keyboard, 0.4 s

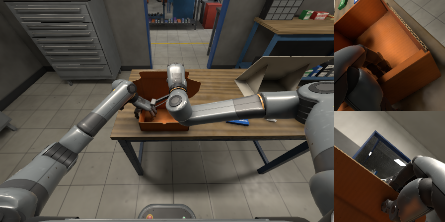R 23 314 502, 0 53 85, 0 -85 53, 0, tips 16 39 122, 24 52 124, 6 53 124, -13 54 121. L -126 570 457, -11 99 0, -99 -11 -5, 65, tips 17 -6 123, 27 -86 124, 6 -89 124, -16 -88 121. Base. Head 0 49. Camera 1393, 0 75 66, 100 0 0

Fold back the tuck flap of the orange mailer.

R> f36 s6 i15 index 0 -1 -1 ring -1 3 1 L> z4 index 0 -2 0
